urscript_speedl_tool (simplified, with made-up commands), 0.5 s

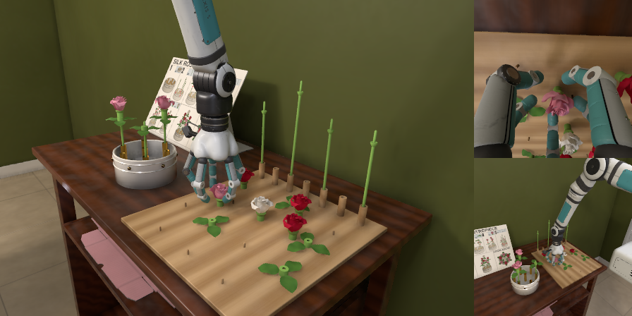R -40 371 722, 1 100 0, 98 -1 -18, 61, tips 0 -35 147, 32 -11 146, 23 32 147, -23 32 147, -32 -10 147. Base. Camera 418, 1 37 93, 100 -3 0

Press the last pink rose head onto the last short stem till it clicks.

speedl(in_tool([0.000, 0.028, 0.005, 0.01, 0.01, -0.54]), a=5)
rq_move(133)
set_thumb([0.000, -0.012, 0.000])
set_index([0.012, -0.004, 0.000])
set_middle([0.007, 0.009, 0.000])
set_ring([-0.006, 0.009, 0.000])
set_little([-0.011, -0.003, 0.000])
set_base([0.000, 0.000, 0.000])
